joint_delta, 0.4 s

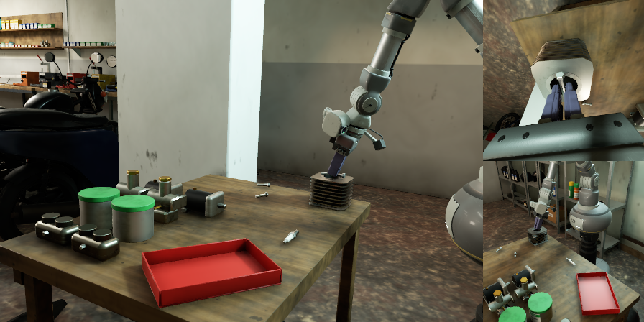R joints -9 33 -12 129 -34 -2 32, 477 -24 105, 34 -9 -94, -2 99 -10, 11. Torso joints 120. Camera 155 1111 356, 48 -86 -20, -87 -49 4

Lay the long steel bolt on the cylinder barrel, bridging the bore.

R500501500499500500500520
